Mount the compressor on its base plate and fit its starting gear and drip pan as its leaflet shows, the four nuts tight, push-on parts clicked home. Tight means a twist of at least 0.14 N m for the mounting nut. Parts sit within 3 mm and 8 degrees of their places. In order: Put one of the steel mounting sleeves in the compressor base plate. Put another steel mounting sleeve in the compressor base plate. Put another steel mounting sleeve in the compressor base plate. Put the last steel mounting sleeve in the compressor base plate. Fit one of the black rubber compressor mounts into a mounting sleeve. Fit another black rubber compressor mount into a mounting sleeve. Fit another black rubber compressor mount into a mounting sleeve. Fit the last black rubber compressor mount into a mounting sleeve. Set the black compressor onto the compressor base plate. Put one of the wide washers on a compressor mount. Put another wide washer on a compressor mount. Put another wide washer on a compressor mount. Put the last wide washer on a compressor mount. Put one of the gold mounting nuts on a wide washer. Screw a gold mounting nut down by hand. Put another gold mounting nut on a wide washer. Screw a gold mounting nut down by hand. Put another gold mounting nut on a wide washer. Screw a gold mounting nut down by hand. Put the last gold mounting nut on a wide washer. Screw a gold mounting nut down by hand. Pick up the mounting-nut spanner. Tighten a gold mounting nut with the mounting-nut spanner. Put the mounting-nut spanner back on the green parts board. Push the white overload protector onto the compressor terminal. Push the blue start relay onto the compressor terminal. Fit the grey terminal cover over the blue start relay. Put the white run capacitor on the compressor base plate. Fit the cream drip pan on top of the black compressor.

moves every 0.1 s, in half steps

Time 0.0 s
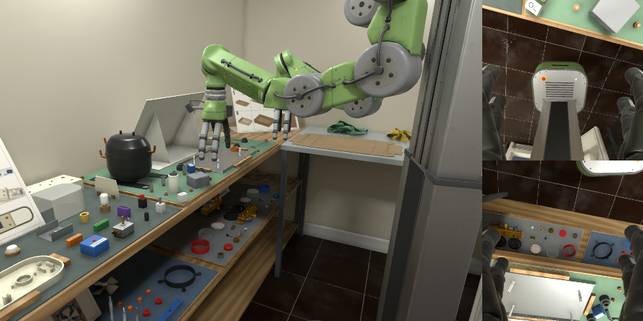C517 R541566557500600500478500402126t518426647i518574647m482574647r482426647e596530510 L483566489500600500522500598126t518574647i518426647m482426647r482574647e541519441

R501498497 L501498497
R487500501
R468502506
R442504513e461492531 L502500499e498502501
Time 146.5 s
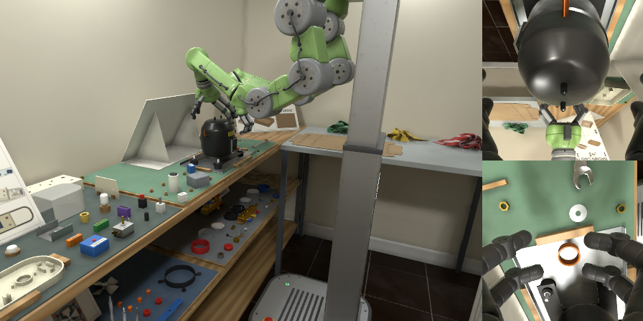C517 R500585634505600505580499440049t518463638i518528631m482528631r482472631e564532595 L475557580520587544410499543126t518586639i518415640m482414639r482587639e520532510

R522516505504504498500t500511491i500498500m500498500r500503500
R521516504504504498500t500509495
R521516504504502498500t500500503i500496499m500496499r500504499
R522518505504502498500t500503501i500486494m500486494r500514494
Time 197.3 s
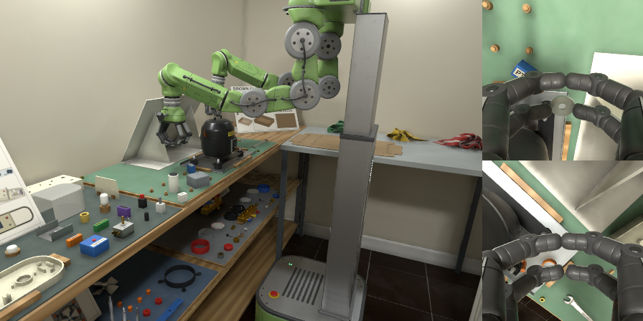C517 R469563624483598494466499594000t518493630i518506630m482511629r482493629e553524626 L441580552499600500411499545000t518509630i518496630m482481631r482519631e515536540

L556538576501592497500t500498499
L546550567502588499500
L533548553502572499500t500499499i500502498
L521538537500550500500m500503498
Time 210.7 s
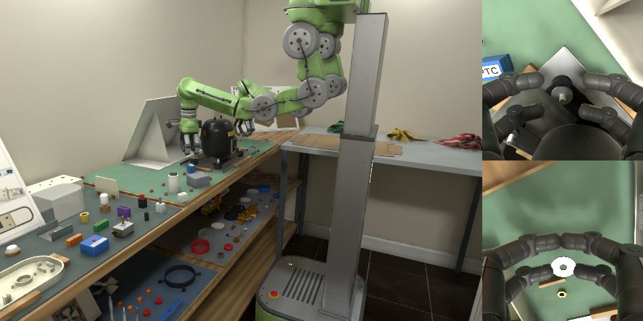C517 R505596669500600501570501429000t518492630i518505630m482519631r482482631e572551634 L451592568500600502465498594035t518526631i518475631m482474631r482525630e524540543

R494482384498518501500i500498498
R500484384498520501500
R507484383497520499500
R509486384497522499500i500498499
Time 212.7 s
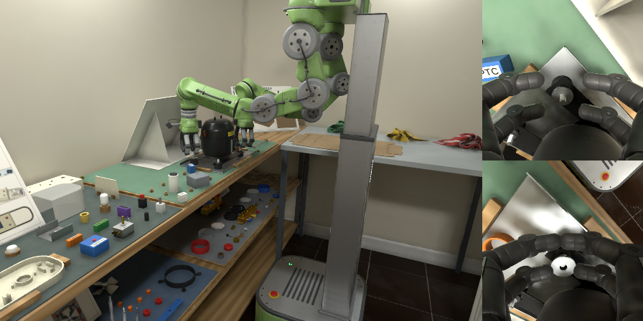C517 R505594605498600499535500406000t518492630i518505630m482519631r482482631e578554622 L451592568500600502465498594035t518526631i518475631m482474631r482525630e524541543

R501516502
R502514499
R502508499
hold
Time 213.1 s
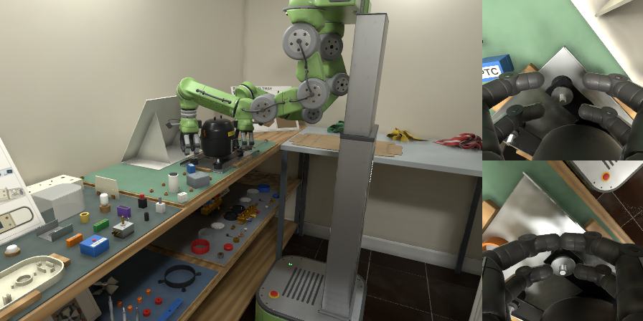C517 R505597605499600499535500406000t518492630i518505630m482519631r482482631e579556622 L451592568500600502465498594035t518526631i518475631m482474631r482525630e524541543

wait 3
R503498501
hold
R503500501
hold
hold
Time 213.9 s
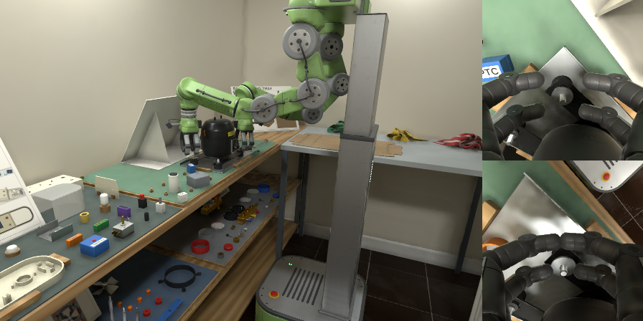C517 R505597606498600499535500406000t518492630i518505630m482519631r482482631e579556622 L451592568500600502465498594035t518526631i518475631m482474631r482525630e524541543

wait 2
Rt500498500i500501499m500498499r500502499
Rt500490501i500511501m500502500r500497500
Rt500484501i500519501m500506500r500494500
Rt500485501i500519501m500507500r500493500
Ri500513500m500505500
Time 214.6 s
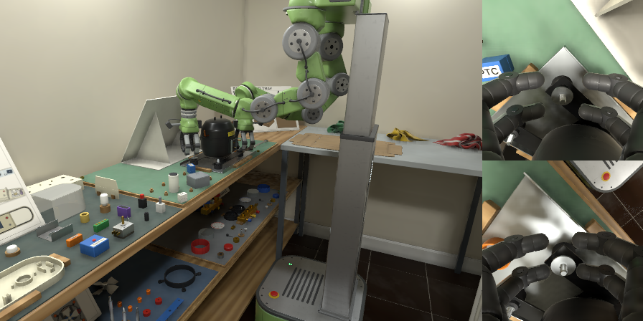C517 R505597606498600499535500406027t518477631i518520631m482523631r482477631e579556622 L451592568500600502465498594035t518526631i518475631m482474631r482525630e524541543

hold
Rt500500499
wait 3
Ri500499500
hold
hold
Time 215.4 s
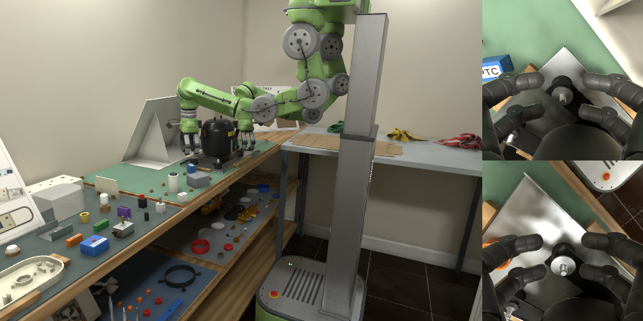C517 R505597606498600499535500406035t518475630i518525631m482525631r482475631e579556622 L451592568500600502465498594035t518526631i518475631m482474631r482525630e524541543

R504480509 L494490481
R505464522 L484480459
R509464553 L475472439
R514476584502498499500 L469466426
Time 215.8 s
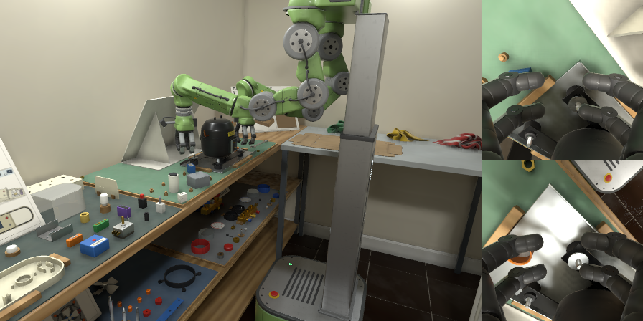C517 R506591614498600499535500406034t518475630i518525631m482525631r482475631e580553623 L447588559500600503465497594035t518526631i518475631m482474631r482525630e522539541

R516482603 L464462420
R516484609502498499500e514474511 L464462420e480486489
R516484609502498499500 L466464419
R516484609502498499500 L468466424
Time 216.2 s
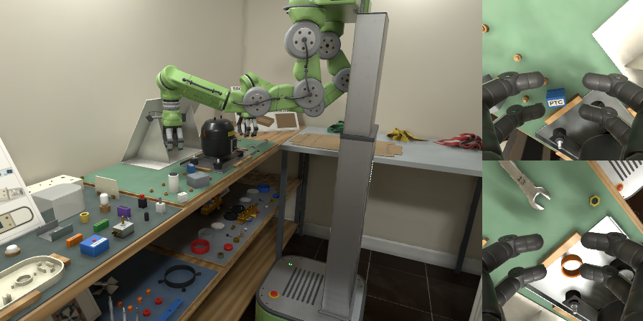C517 R510588636498600499537499407034t518475630i518525631m482525631r482475631e583548626 L439581541500600503465497594035t518526631i518475631m482474631r482525630e515535537

R517486611502498499500 L476474441
R518484613502498499500 L484480459
R517484611502498499500 L493488479
R517484611502498499500
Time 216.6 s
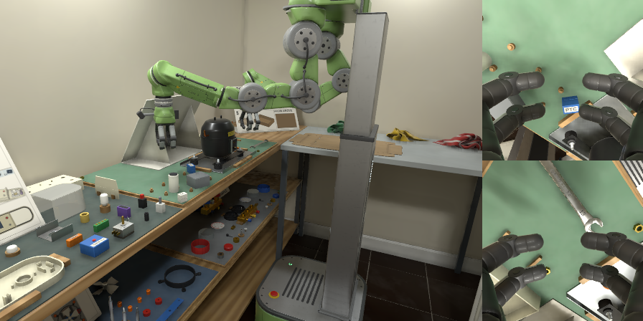C517 R512585659499600498538499408034t518475630i518525631m482525631r482475631e581545629 L435577534500600503465497594035t518526631i518475631m482474631r482525630e511531534

R518484613502496499500
R518484613 L503500501500500500500
R517484611
R517482611504498500500
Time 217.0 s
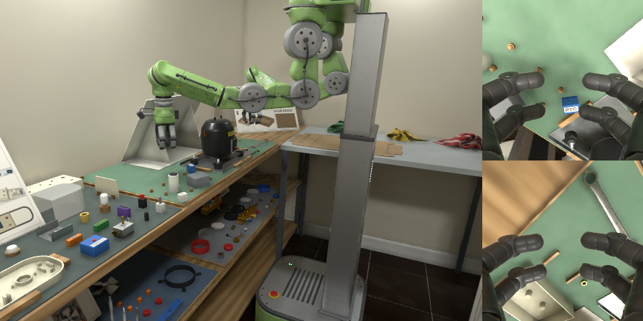C517 R516582683499600498540499408034t518475630i518525631m482525631r482475631e575541637 L436577534500600503465497594035t518526631i518475631m482474631r482525630e511531534

R517482611
R516484609502498499500 L503498501
R517484611502498499500
R517484611
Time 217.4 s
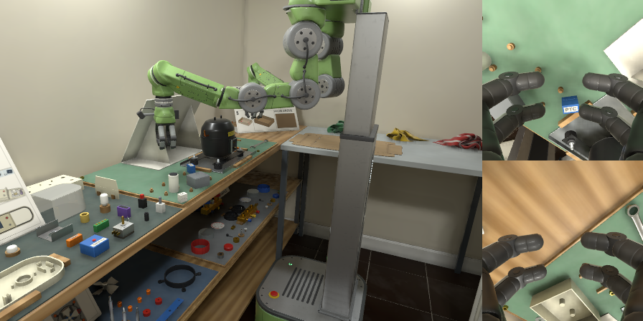C517 R519578706500600498541499409034t518475630i518525631m482525631r482475631e569536649 L436577534500600503465497594035t518526631i518475631m482474631r482525630e511531534

R515482607503498501500
R515482601503496501500
R513486582
R509490559
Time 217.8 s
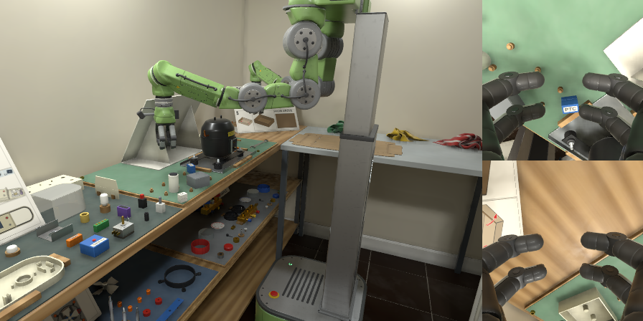C517 R522576725500600498543498410034t518475630i518525631m482525631r482475631e565530663 L436577534500600503465498594035t518526631i518475631m482474631r482525630e511531534

R505492531
hold
hold
hold
